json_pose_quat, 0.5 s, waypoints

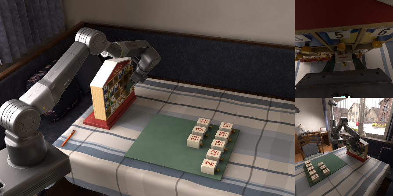R 736 113 125, -20 54 -82, 94 35 0, 53. Base. Camera -463 -1225 1134, 60 61 -52, 69 -72 -5
{"arm": {"position": [0.736, 0.113, 0.125], "rotation": [0.247, -0.544, -0.783, -0.173], "gripper": 0.053}, "base": [0.000, 0.000, 0.000]}

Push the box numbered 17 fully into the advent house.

{"arm": {"position": [0.746, 0.087, 0.126], "rotation": [0.246, -0.547, -0.781, -0.174]}}
